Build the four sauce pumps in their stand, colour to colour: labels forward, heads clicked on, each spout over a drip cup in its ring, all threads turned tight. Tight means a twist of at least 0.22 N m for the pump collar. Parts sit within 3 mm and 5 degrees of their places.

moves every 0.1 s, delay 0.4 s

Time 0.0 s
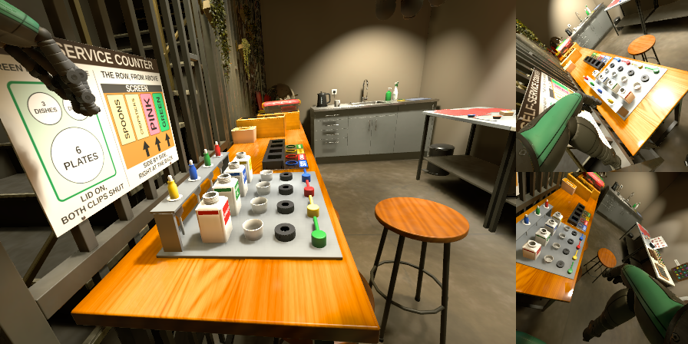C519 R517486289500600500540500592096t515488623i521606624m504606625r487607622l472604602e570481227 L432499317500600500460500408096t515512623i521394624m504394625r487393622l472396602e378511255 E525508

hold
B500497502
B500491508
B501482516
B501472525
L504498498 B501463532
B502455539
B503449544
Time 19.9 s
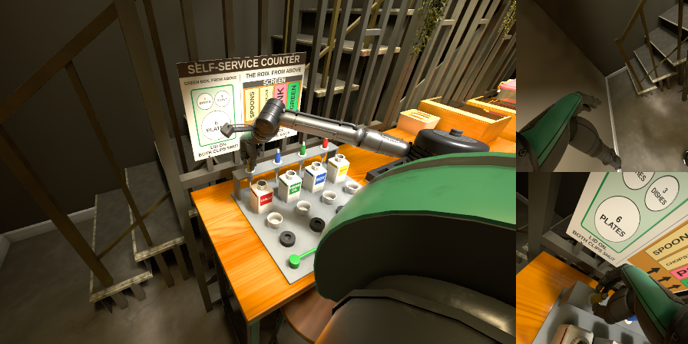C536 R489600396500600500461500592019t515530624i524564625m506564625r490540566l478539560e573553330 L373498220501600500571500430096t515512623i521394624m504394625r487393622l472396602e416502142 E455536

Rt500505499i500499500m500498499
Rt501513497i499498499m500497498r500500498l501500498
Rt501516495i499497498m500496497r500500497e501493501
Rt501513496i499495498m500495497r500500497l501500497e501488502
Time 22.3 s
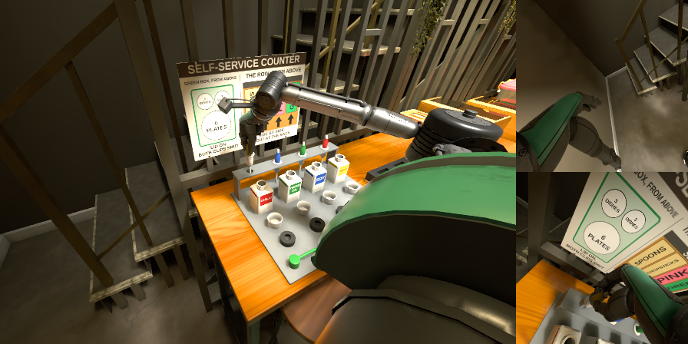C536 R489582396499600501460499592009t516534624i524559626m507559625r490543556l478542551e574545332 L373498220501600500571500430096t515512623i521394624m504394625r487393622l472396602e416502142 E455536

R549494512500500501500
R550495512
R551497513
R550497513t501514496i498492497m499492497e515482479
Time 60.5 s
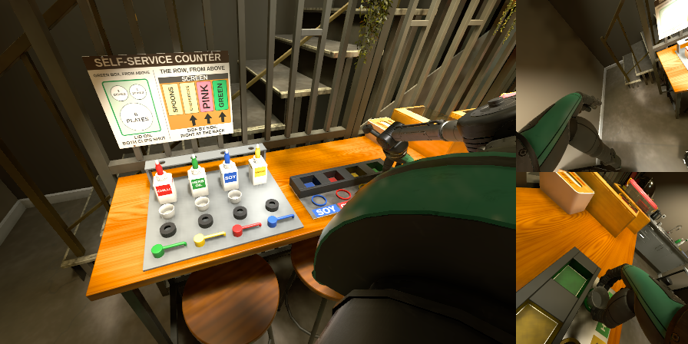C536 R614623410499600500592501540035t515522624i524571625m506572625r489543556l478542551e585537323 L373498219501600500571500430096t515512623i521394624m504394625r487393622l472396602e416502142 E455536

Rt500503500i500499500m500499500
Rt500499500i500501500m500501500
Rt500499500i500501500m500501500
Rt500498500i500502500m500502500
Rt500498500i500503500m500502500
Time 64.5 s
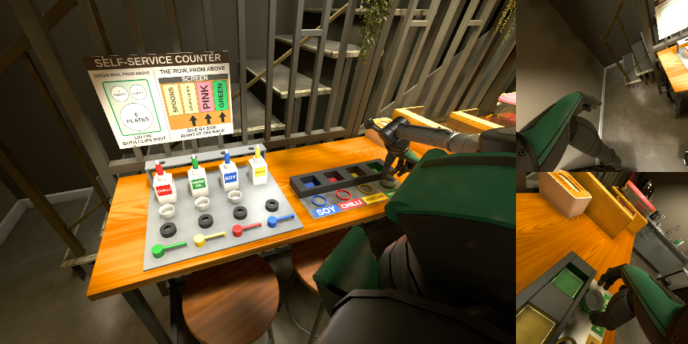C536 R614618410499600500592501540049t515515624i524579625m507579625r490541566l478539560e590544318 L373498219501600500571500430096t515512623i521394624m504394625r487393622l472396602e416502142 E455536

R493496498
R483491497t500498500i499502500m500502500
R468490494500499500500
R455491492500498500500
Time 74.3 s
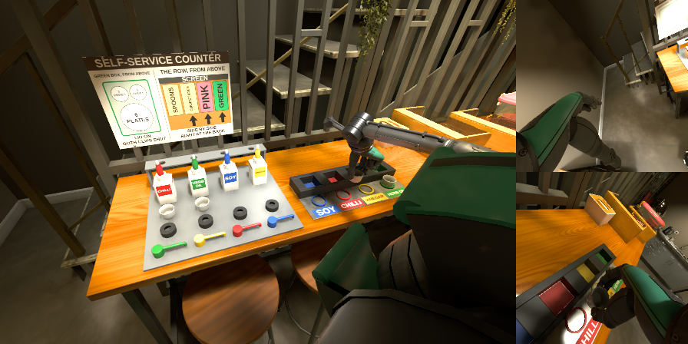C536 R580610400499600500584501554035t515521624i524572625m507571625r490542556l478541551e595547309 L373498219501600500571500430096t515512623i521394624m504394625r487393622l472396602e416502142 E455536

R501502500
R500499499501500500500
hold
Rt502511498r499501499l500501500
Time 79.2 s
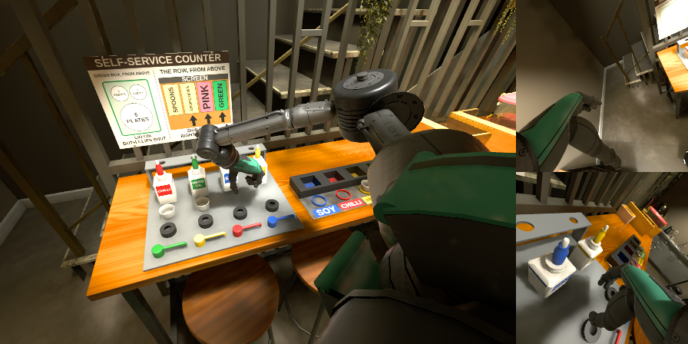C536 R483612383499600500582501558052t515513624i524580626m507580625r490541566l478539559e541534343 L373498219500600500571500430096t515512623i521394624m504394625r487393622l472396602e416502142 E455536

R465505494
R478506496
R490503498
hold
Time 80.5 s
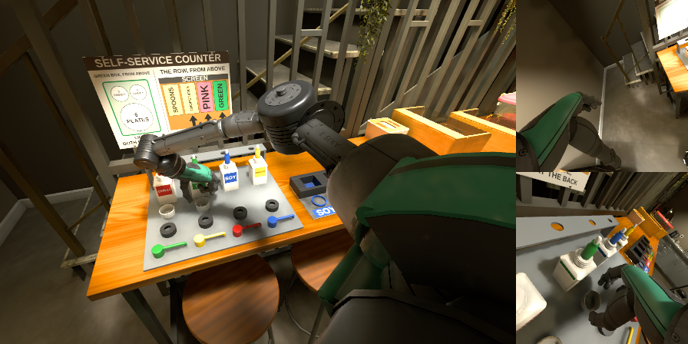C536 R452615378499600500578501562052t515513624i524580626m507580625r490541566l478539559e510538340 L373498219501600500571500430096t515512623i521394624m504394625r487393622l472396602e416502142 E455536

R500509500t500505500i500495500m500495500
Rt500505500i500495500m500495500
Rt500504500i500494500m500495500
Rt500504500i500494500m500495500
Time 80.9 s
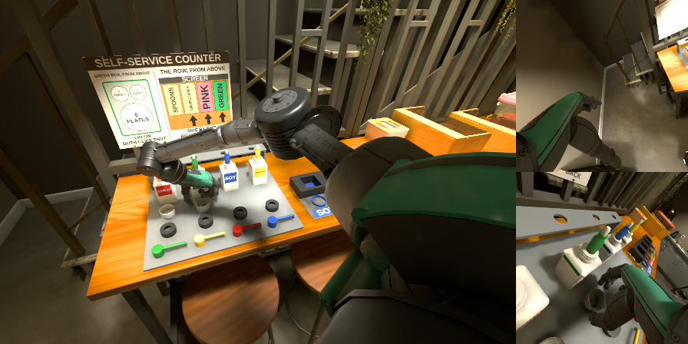C536 R452620378499600500578501563051t515513624i524580626m507580625r490541566l478539559e509541339 L373498219501600500571500430096t515512623i521394624m504394625r487393622l472396602e416502142 E455536

Rt500499500i500494500m500495500
Rt500503499i500499499m500499499
Rt500509498i499498499m500499499r500500498l501500499
Rt501515498i499497499m500498499r500500497l501500497
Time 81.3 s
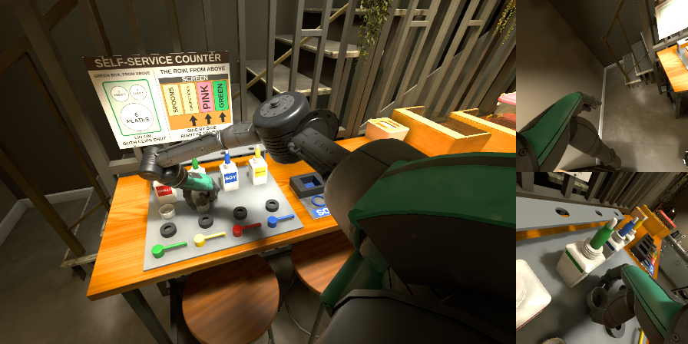C536 R452623378499600500578501563038t515519625i524572626m506573625r490541566l478539559e508542339 L373498219501600500571500430096t515512623i521394624m504394625r487393622l472396602e416502142 E455536

R501496500t501512498i499495499m500496499
R504491500i500493499m500494498r500500497l501501497
R516486500500501500500r500500497
R530484500500502499500l501501498
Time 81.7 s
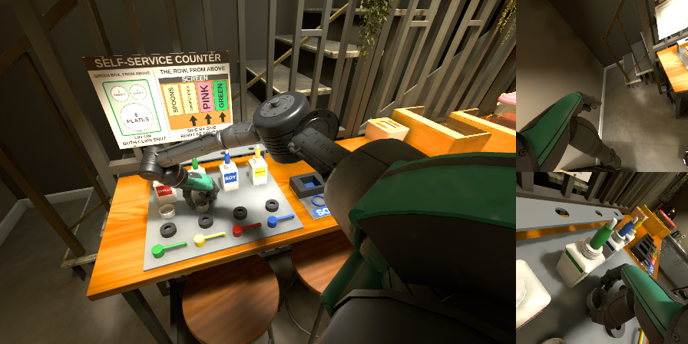C536 R452623378499600500578501563037t515519624i524571625m506572625r490540566l478539559e508542339 L373498219501600500571500430096t515512623i521394624m504394625r487393622l472396602e416502142 E455536

R544487501500503500500t500511498i499494499m500494499r500500497l500500498e541487510
R552490501500504500500e547488508
R557494501500504500500r500501497l500500498e553491504
R557495501500504500500
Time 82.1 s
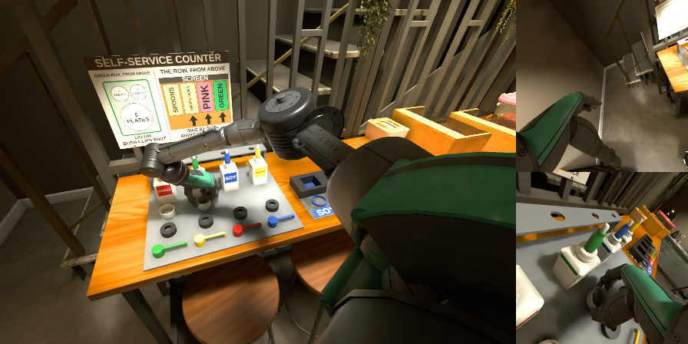C536 R455619378499600500578501562035t516521624i524571625m506572625r490540562l479540556e512540340 L373498219501600500571500430096t515512623i521394624m504394625r487393622l472396602e417502142 E455536

R557497501499504499500
R556500500499503499500t501511498r500501498l500501499
R556500501500503500500
R557500502500504500500
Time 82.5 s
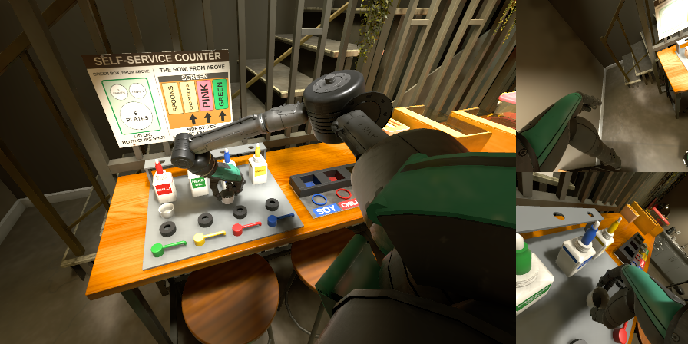C536 R476614378499600500581501558035t515521624i524571625m506572625r490540559l479540553e532535344 L373498219501600500571500430096t515512623i521394624m504394625r487393622l472396602e417502142 E455536

R557500504500504499500
R556500504500504499500r500501499l500501499
R556500505500504499500
R556499506500504500500
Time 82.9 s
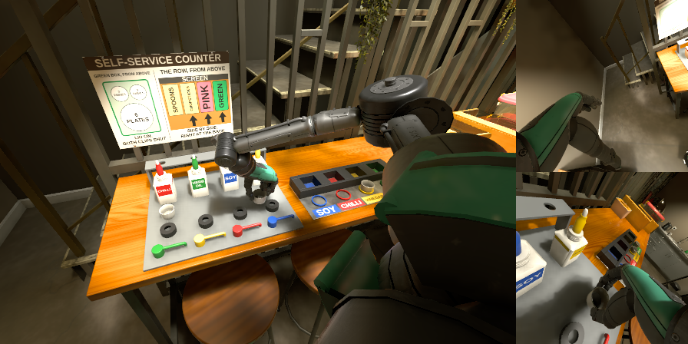C536 R500615379499600500584501554035t516521624i524571625m506572625r490542557l478541552e555536341 L373498219501600500571500430096t515512623i521394624m504394625r487393622l472396602e416502142 E455536

R555499509500503500500
R555500511500503499500
R554500515500504499500
R553500519500504500500
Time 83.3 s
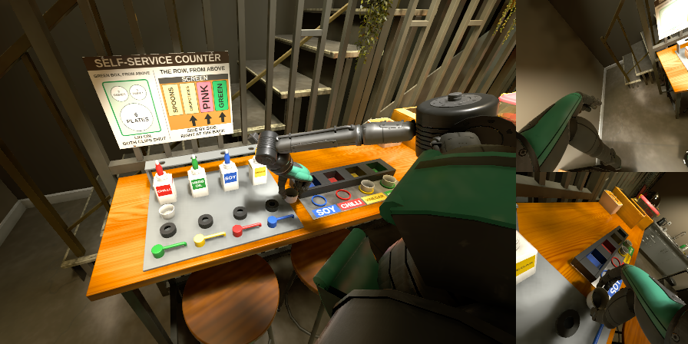C536 R528615381499600500587501549035t516521624i524571625m506572625r490543556l478542551e579541328 L373498219501600500571500430096t515512623i521394624m504394625r487393622l472396602e416502142 E455536

R550502520500503500500
R545503519500503499500e508505489
R533506514
R520507509501501500500
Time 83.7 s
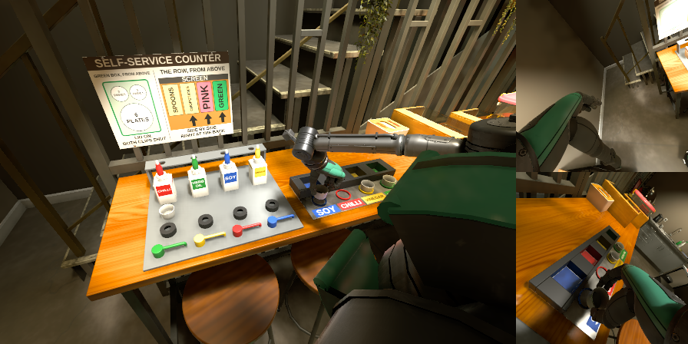C536 R548615386499600500589501545035t516521624i524571625m506572625r490543556l478542551e588543320 L373498219501600500571500430096t515512623i521394624m504394625r487393622l472396602e416502142 E455536

R509505504
hold
hold
hold
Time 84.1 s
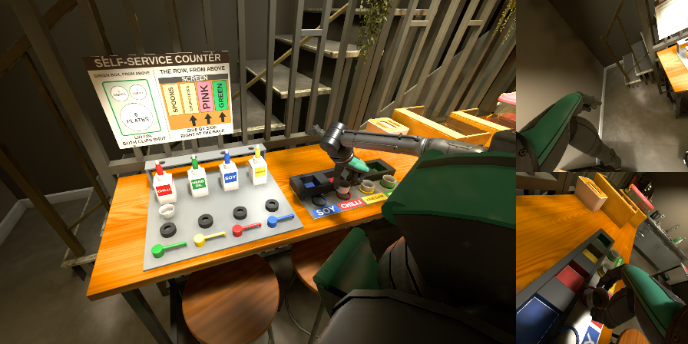C536 R567616394499600499591501541035t516521624i524571625m506572625r490543556l478542551e591544315 L373498219501600500571500430096t515512623i521394624m504394625r487393622l472396602e416502142 E455536

R499507500500501499500
R499513501499501499500
R499514501
R500511500
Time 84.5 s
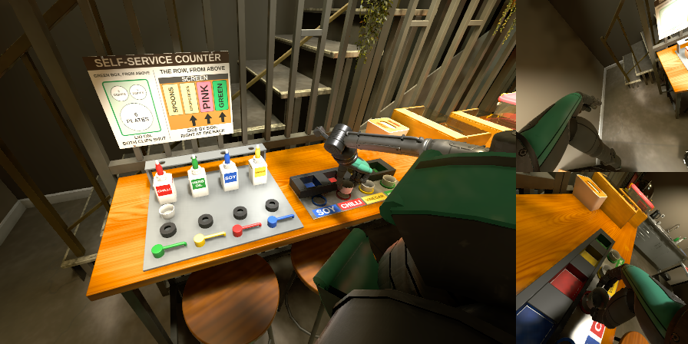C536 R570618395499600500591501541035t516521624i524571625m506572625r490543556l478542551e592544315 L373498219501600500571500430096t515512623i521394624m504394625r487393622l472396602e416502142 E455536

hold
R500501499
hold
hold
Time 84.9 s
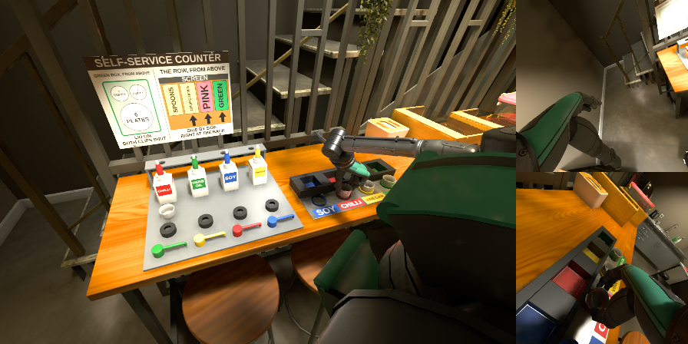C536 R569622395500600499592500540035t516521624i524571625m506572625r490543556l478542551e590544317 L373498219500600500571500430096t515512623i521394624m504394625r487393622l472396602e416502142 E455536

Rt501509499i499496499m500496499
Rt500503500i500499500m500499500
Rt500499500i500501500m500501500
Rt500499500i500501500m500501500
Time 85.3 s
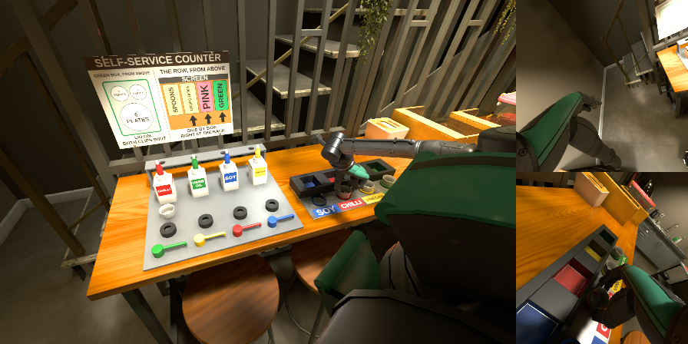C536 R569623395500600499592500540037t516520624i524571626m506572625r490543556l478542551e590544318 L373498219501600500571500430096t515512623i521394624m504394625r487393622l472396602e416502142 E455536

Rt500498500i500502500m500502500
Rt500498500i500502500m500503500
Rt500495500i500507500m500506500r500499502l500499501
Rt500497500i500506500r500497503l501497503
Ri500504500r500498506l500499504
Rl501498504
R500498500r500500503l501499505
R500490500r500500502
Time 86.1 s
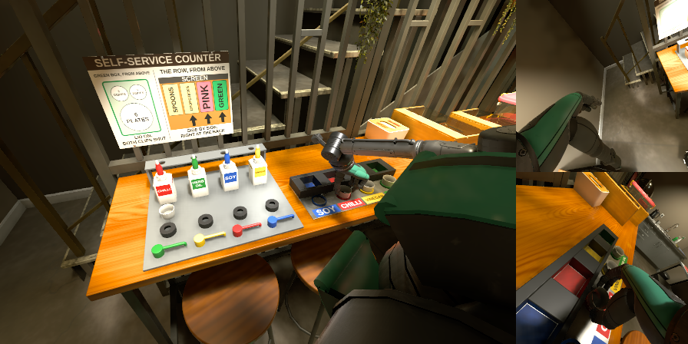C536 R569623395500600499592500540044t516517624i524575626m506576625r490542556l478542551e590544318 L373498219501600500571500430096t515512623i521394624m504394625r487393622l472396602e416502142 E455536

R497482500t499498500i500502500m500502500r500500502
R484479498500498500500r500500502l500500502
R469481494500496500500r500500502
R455486492500495500500t500499500r500500502
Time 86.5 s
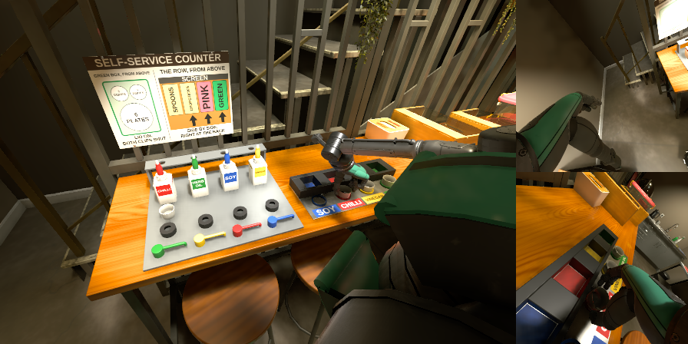C536 R569623395500600499592500540049t516515624i524579626m507579625r490540562l479539556e590544318 L373498219501600500571500430096t515512623i521394624m504394625r487393622l472396602e416502142 E455536

R448491492500495500500
R445494491500494500500
R445496491500494500500
R444498490499494501500
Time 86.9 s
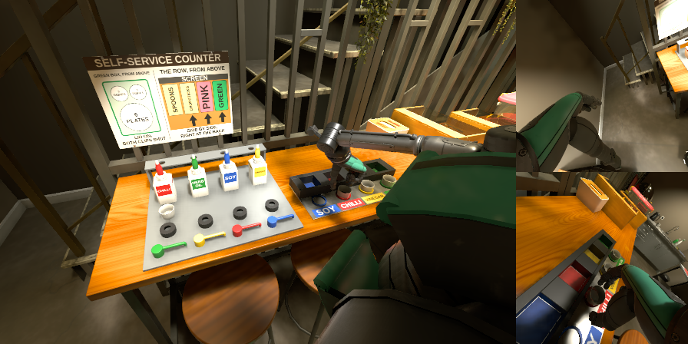C536 R563615393500600499590500543052t515513624i524581626m507581625r490540565l479539559e590543317 L373498219500600500571500430096t515512623i521394624m504394625r487393622l472396602e416502142 E455536

R444498490499494501500
R445499490500494500500e467492524
R445500491500494500500e464490523
R444499492500494501500
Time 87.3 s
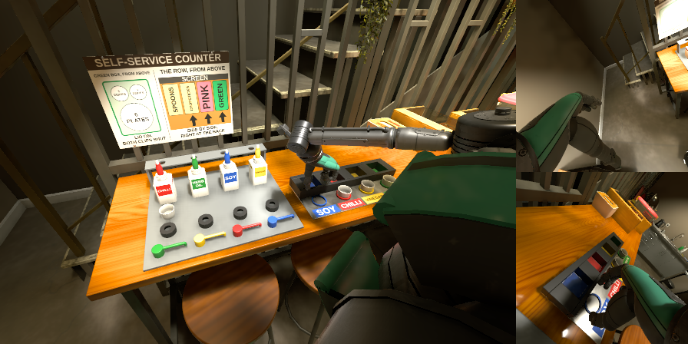C536 R540612389500600500587500550053t515513624i524581626m507581625r490540566l479539560e582541325 L373498219500600500571500430096t515512623i521394624m504394625r487393622l472396602e417502142 E455536

R445500491500494501500
R445499490500494501500
R445500490500494500500
R445499491500494500500e454496510
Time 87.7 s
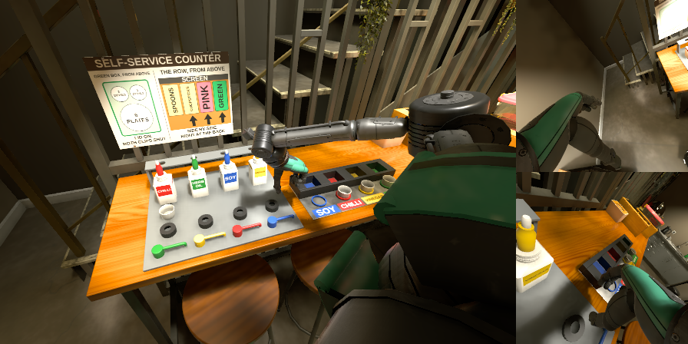C536 R516612385500600500582500558053t515513624i524581626m507581625r490540566l479539560e568538335 L373498219500600500571500430096t515512623i521394624m504394625r487393622l472396602e416502142 E455536

R445500490500494501500e452496507
R444499490500494501500
R445500490500494501500
R445500491500494501500
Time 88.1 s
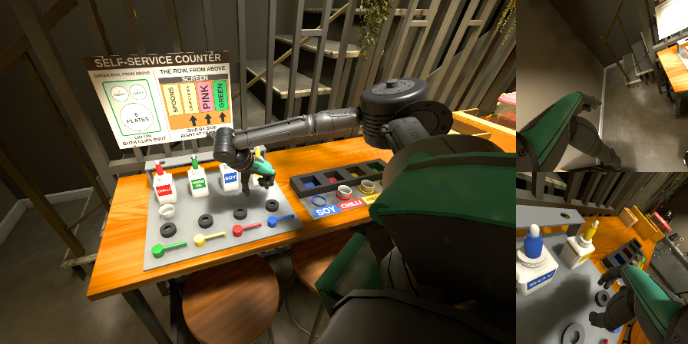C536 R492612381500600500576500565053t515513624i524581626m507581625r490540566l479539560e550536342 L373498219500600500571500430096t515512623i521394624m504394625r487393622l472396602e416502142 E455536

R445501491500494500500
R445501490501494500500e451502489
R445501490501494501500
R448502491500495501500
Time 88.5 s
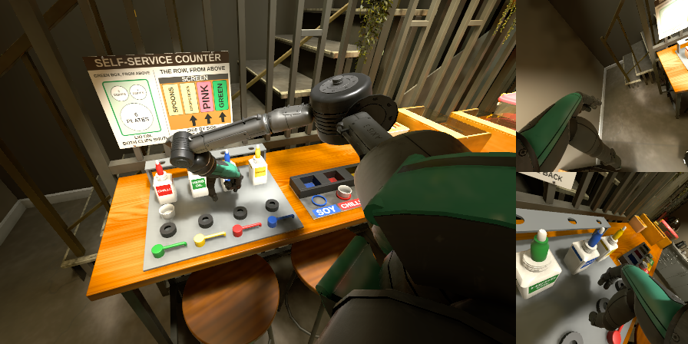C536 R465612376500600499570501572053t515513624i524581626m507581625r490540566l479539560e524536343 L373498219500600500571500430096t515512623i521394624m504394625r487393622l472396602e417502142 E455536

R453504491500495501500
R464505494501496501500
R477505497
R490504499500499500500
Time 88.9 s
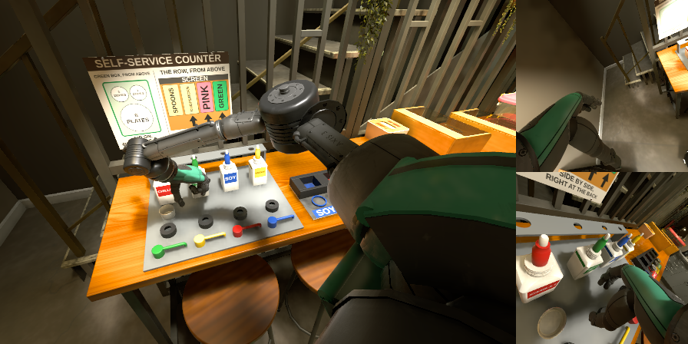C536 R444613372500600500564500577053t515513624i524581626m507581625r490540566l479539560e508538339 L373498219500600500571500430096t515512623i521394624m504394625r487393622l472396602e416503142 E455536

hold
hold
hold
hold
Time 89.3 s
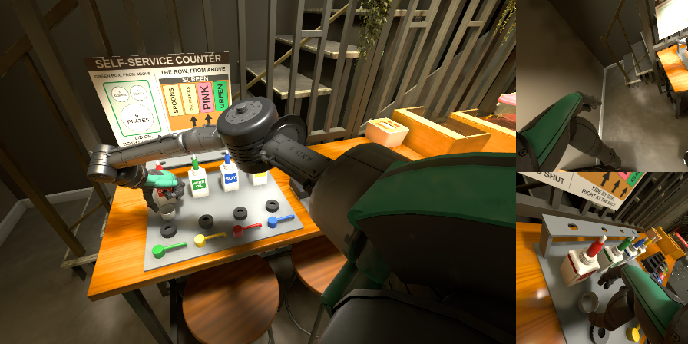C536 R428615369499600500560501580053t515513624i524581626m507581625r490540566l479539560e493543331 L373499219501600500571500430096t515512623i521394624m504394625r487393622l472396602e417503142 E455536

hold
R500506500
R500512500
R501514499
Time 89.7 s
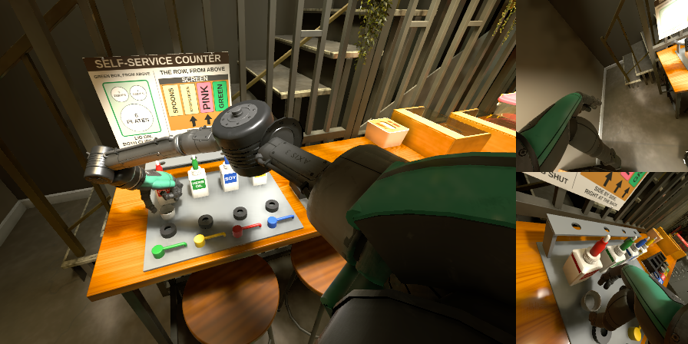C536 R427615369499600499559501580053t515513624i524581626m507581625r490540566l479539560e493543331 L373499219500600500571500430096t515512623i521394624m504394625r487393622l472396602e416503142 E455536

R501513499t500503500i500497500m500497500
R500511500t500505500i500495500m500495500
R500509500t500505500i500495500m500495500
R500505500t500504500i500494500m500495500
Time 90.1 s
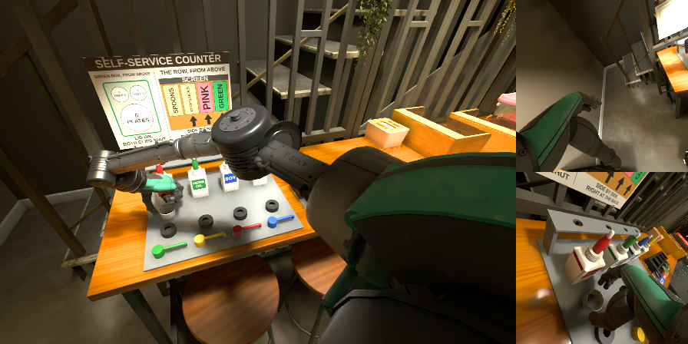C536 R427619369499600499559501580053t515513624i524581626m507581625r490540566l479539560e492544331 L373499219501600500571500430096t515512623i521394624m504394625r487393622l472396602e416503142 E455536

Rt500504500i500494500m500495500
Rt500504500i500494500m500495500
Rt500504500i500494500m500495500
Rt500501500i499498500m500499500
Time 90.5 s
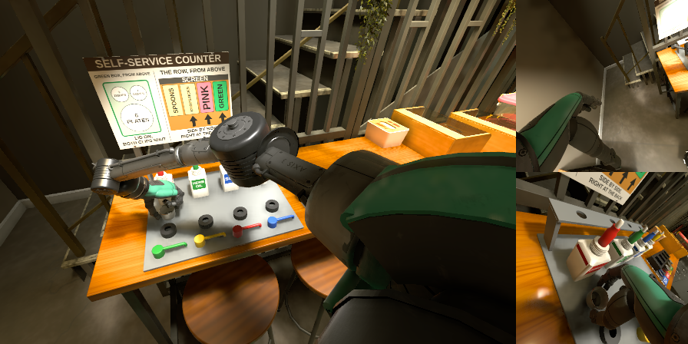C536 R428623369499600499560501580042t515518625i524575626m507575625r490540566l479539560e491548330 L373499219501600500571500430096t515512623i521394624m504394625r487393622l472396602e416503142 E455536

Rt500506499i499497499m500498499r500500499l500500499
R500499500t501511498i499496499m500497499r500500497l500500498
R501496500t501513497i499494498m500495498l501500497
R503491500500501500500r500500497
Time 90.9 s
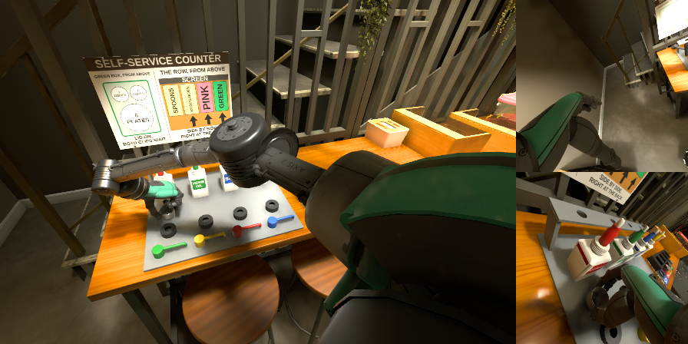C536 R427623369499600500560501580037t515519625i524570626m507571626r490540566l479539560e491548330 L373499219501600500571500430096t515512623i521394624m504394625r487393622l472396602e416503142 E455536

R513487501500502500500t501512498i499492498m500493498r500500497l501501497e513486510
R525485501500503500500r500500497
R539487501500505500500r500500497l500500498
R548490501500506500500t501513498m499495499r500500497l500500498
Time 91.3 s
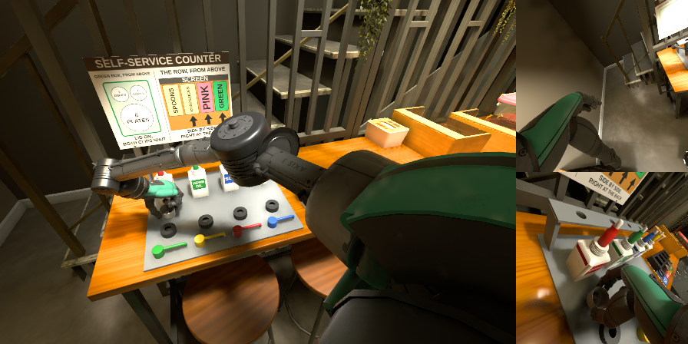C536 R428622369499600500560501580035t515520624i524571625m507571625r490540563l479539557e492547330 L373499219501600500571500430096t515512623i521394624m504394625r487393622l472396602e416503142 E455536

R553493501500507500500
R554495501499507500500i499494499r499501498l500501498
R554497501499507500500e546493511
R553499501500507499500e545493506
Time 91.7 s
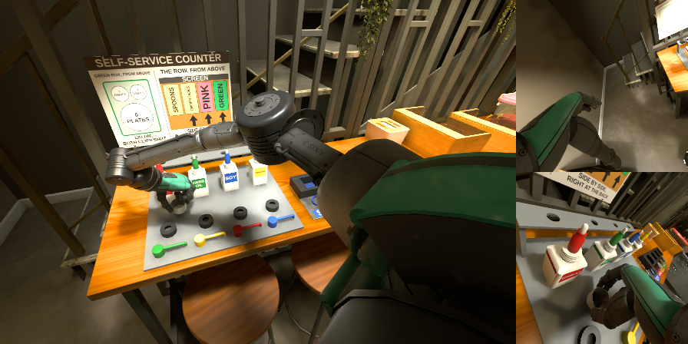C536 R440616370499600500564500577035t515520624i524570625m507570625r491540560l479539554e502541336 L373498219501600500571500430096t515512623i521394624m504394625r487393622l472396602e417502142 E455536

R554500501500507499500i500493499m500494498r500501499l500501499e547496503
R553497503500506500500
R554504502499506499500
R553501503499507499500r500502499l500501499
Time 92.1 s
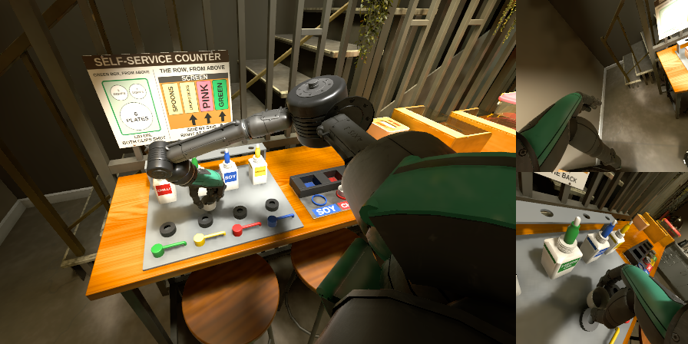C536 R463614370498600500571501570035t515520624i524570625m506571625r490541557l479540552e522536343 L373497219501600500571500430096t515512623i521394624m504394625r487393622l472396602e417501142 E455536

R553499504499507500500
R553500505500507500500
R553500506500506499500
R552499508500506499500
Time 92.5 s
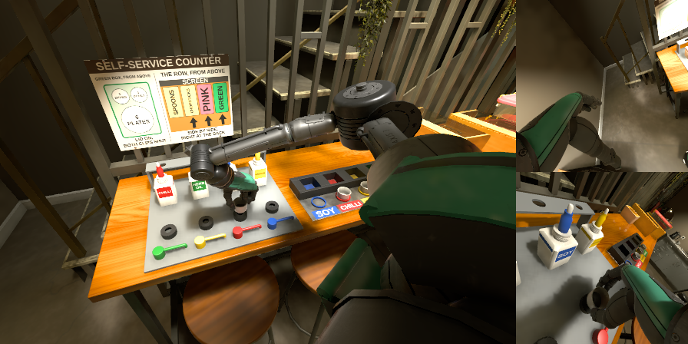C536 R486616371499600500578501563035t515520624i524570626m506571625r490542556l478541551e542538343 L373500220501600500571500430096t515512623i521394624m504394625r487393622l472396602e416504141 E455536

R552499510500507499500
R551500512500507500500
R550500515500507500500e533509479
R549500518500506499500
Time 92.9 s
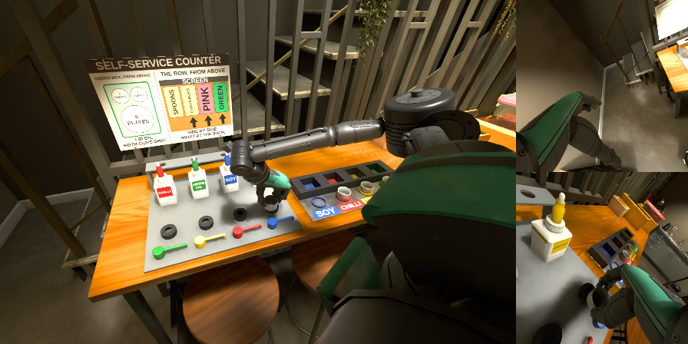C536 R509616374499600500583501555035t515520624i524570626m506571625r490543556l478542551e562539338 L373500220501600500571500430096t515512623i521394624m504394625r487393622l472396602e416503141 E455536

R546502519500506499500
R541503518500506500500
R530506513
R518507508501502499500
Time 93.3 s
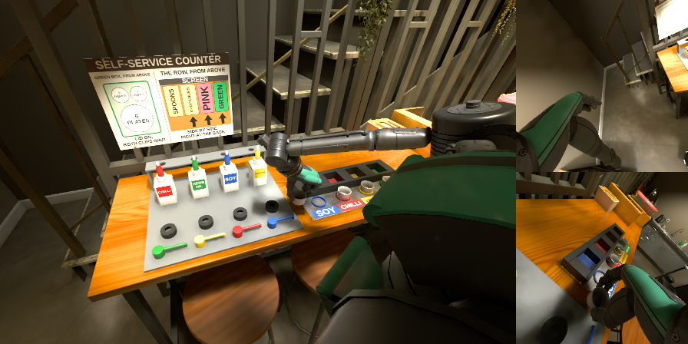C536 R530615380498600500589501546035t515520624i524570626m506571625r490543556l478542551e578540329 L373499219500600500571500430096t515512623i521394624m504394625r487393622l472396602e416502142 E455536

R508505504
hold
hold
hold
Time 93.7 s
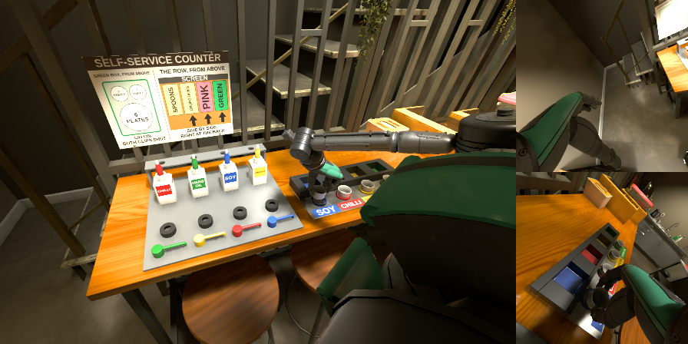C536 R546617386498600500591501541035t515520624i524570626m506571625r490543556l478542551e584541323 L373498219500600500571500430096t515512623i521394624m504394625r487393622l472396602e416502142 E455536

R499506500499500500500
R499513500
R499514500499500501500
R499511500
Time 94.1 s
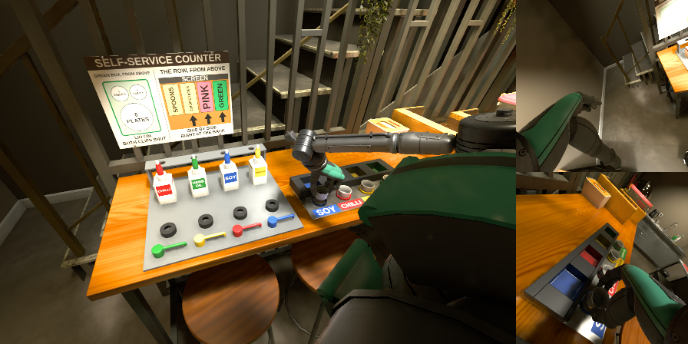C536 R547618387499600501592500540035t515520624i524570626m506571625r490543556l478542551e585541323 L373498219501600500571500430096t515512623i521394624m504394625r487393622l472396602e416502142 E455536

hold
hold
R500500499
hold
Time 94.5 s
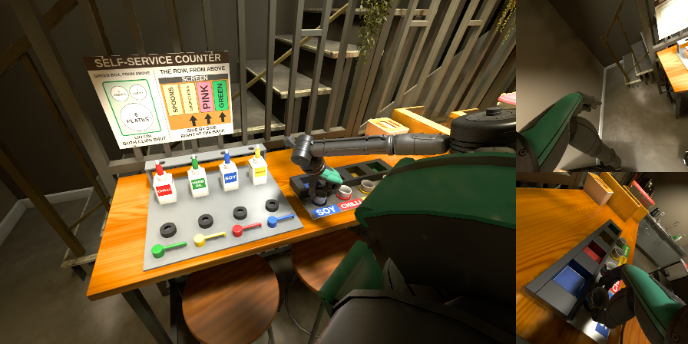C536 R547623387498600499592502540035t515520624i524570626m506571625r490543556l478542551e583541325 L373498219501600500571500430096t515512623i521394624m504394625r487393622l472396602e416502142 E455536

Rt501510499i499495499m500496499
Rt500503500i500498500m500499500
Rt500499500i500501500m500501500
Rt500499500i500501500m500501500
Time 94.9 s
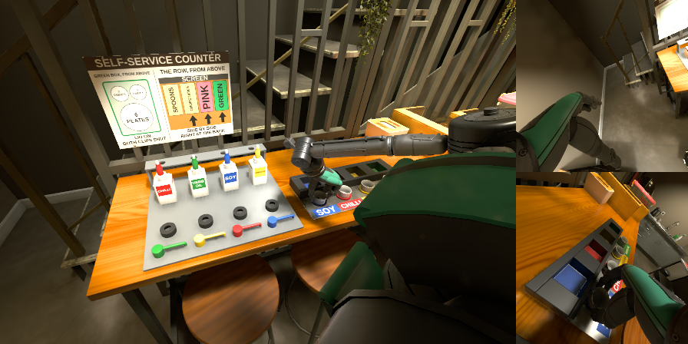C536 R547623387498600499592502540035t515520624i524570626m506571625r490543556l478542551e583542325 L373498219501600500571500430096t515512623i521394624m504394625r487393622l472396602e416502142 E455536

Rt500498500i500502500m500502500
Rt500498500i500503500m500502500
Rt500495500i500507500m500506500r500499501l500499501
Rt500497500r500499502l501497503
Rm500504500r500498506l501498505
Ri499501500r500499504l500499503
R500498500r500497504l500501504
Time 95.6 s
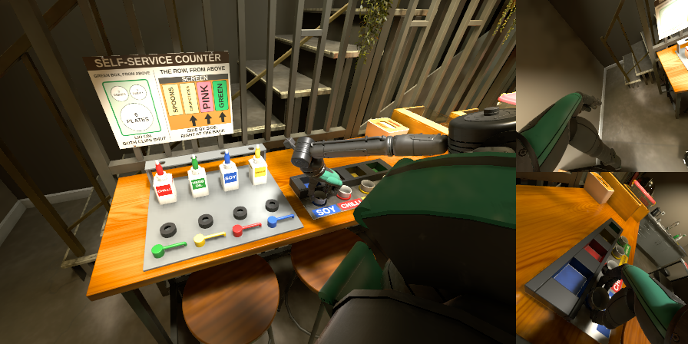C536 R547624387498600499592502540042t515517625i524574626m506574626r490543556l478542551e583542325 L373498219501600500571500430096t515512623i521394624m504394625r487393622l472396602e416502142 E455536

R500490500500499500500r500498503l500500503
R498480500t501502500i500499500m500499500r500500505l501499504
R487470500500496500500r500500502l500500502
R474465499500493500500r500501502l500500501
